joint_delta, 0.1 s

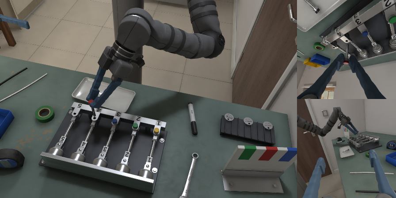R joints 8 65 -23 95 -49 78 -121, 451 -270 158, 16 98 -8, 99 -16 -2, 124. L joints 39 32 -32 110 79 -102 33, 613 150 148, 51 -34 -79, 64 76 9, 14. Camera 1017 443 738, -61 -19 -77, -34 94 4

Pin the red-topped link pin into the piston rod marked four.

L486495507498487508566486
